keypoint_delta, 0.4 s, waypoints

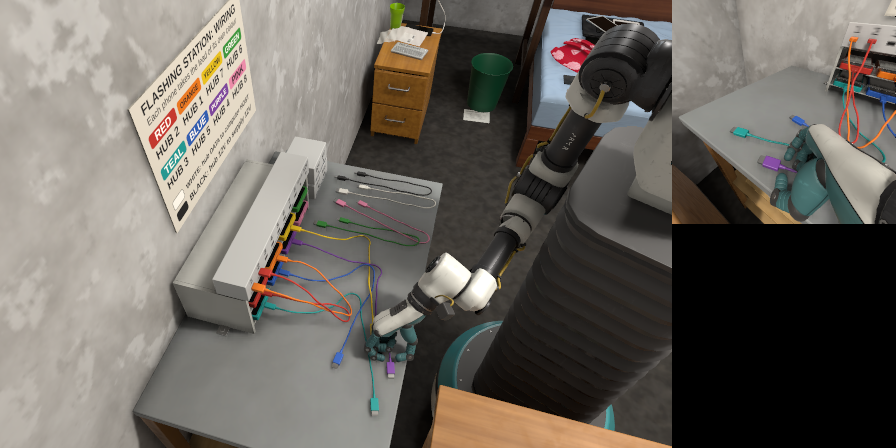R 113 972 448, -1 86 -51, -100 0 2, 10, tips 18 29 106, 18 65 107, 7 43 75, -10 40 66, -21 39 60. Base. Camera 1768, 0 76 65, 100 0 0

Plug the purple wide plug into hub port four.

R500502502493500500510500499t500504500i501492500m500500500r500500500l500500500 B500500500
